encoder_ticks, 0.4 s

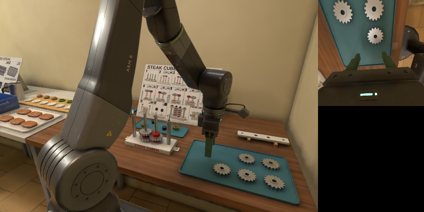R joints 21 32 103 0 45 -112, 416 -207 75, 0 0 -100, -100 -1 0, 66. Torso joints 414. Base. Camera -153 -271 443, 85 37 -37, 40 -92 -1
2289,2409,3217,2050,2565,774,66,414,0,0,2048

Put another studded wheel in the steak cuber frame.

2365,2464,3211,2044,2515,703,66,414,0,0,2048
